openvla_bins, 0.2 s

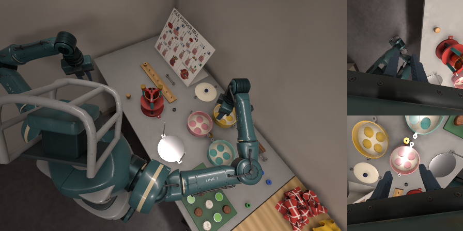R 225 -18 862, -9 43 90, -40 81 -43, 58. L -398 -166 826, -9 42 90, 95 -24 21, 25. Base. Camera 1020, 9 -43 -90

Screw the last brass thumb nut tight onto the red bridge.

128 128 128 128 128 128 216 128 128 128 128 128 128 58 128 128 128
